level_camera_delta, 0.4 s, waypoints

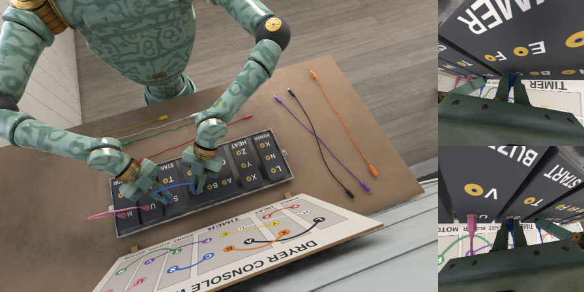R -171 630 85, 59 69 -42, 57 1 82, 12. L -83 636 113, -26 70 -66, 93 0 -36, 12. Base. Camera 1534, -2 93 37, 100 2 0

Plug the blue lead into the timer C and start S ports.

R500512499503500502488 L501508500503500499488 B500500500
